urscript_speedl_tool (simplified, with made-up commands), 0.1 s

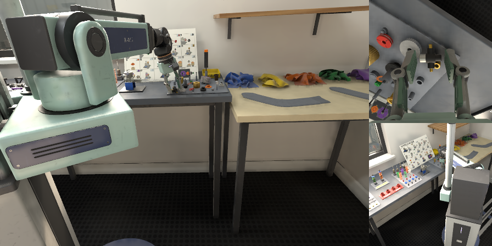R -58 280 958, 22 97 11, -86 24 -46, 42. Base. Camera 1161, -2 44 90, 100 5 0

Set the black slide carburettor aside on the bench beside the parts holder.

speedl(in_tool([-0.002, 0.001, 0.004, 0.00, 0.00, 0.00]), a=5)
rq_move(183)
set_base([0.000, 0.000, 0.00])
